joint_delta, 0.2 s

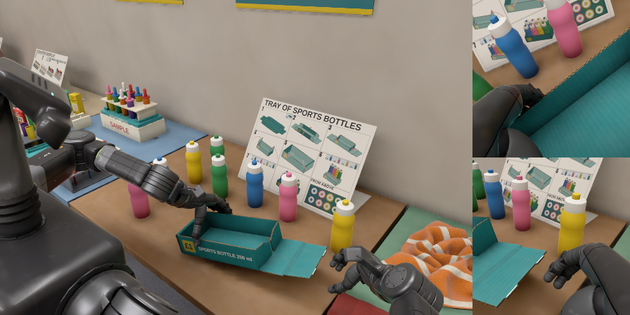R joints 36 77 -37 101 118 -43 -7, 469 -307 82, -6 59 -80, 95 29 14, 47, tips 15 16 124, 23 78 126, 6 78 126, -10 40 66, -22 39 60. L joints 88 34 -91 123 43 -80 101, 452 31 67, 2 -23 -97, -100 -6 -1, 96, tips 15 22 117, 21 -116 118, 4 -114 121, -12 -113 118, -28 -108 100. Torso joints 242. Base. Camera -103 -510 699, 68 56 -48, 61 -79 -4

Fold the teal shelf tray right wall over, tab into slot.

R463472497489521524445501t500500500m500500500r500500500l500500500 L499503501502497503501500t498491503i500509503m500507501r501506502l500500500 B500500500
